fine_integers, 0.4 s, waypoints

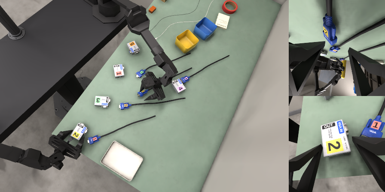R 446 -195 19, -14 70 -70, 98 20 0, 66. L 567 167 48, -29 -59 -75, 90 -44 0, 52. Camera 732 -132 992, -16 30 -94, 78 63 7
44638,-19467,1895,-15513,-18974,-6442,6600,56668,16710,4846,22419,13885,-8376,5185

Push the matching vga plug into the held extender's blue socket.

44610,-19430,1669,-15513,-18974,-6442,3928,57255,16477,5189,22438,13768,-8249,5184
